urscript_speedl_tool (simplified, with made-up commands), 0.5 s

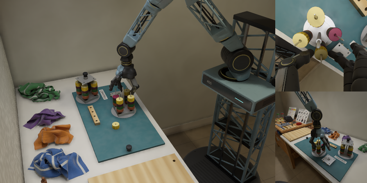R -65 977 1503, -1 100 1, -84 -1 54, 42, tips 0 -34 176, 30 96 176, 0 31 178, -30 102 174. Camera 1104, 0 55 84, 100 0 0

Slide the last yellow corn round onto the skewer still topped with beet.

speedl(in_tool([0.038, -0.009, -0.137, 0.00, 0.00, 0.19]), a=5)
rq_move(174)
set_thumb([0.000, 0.000, 0.000])
set_index([0.000, 0.045, -0.030])
set_middle([0.000, 0.000, 0.000])
set_ring([0.000, 0.034, -0.025])
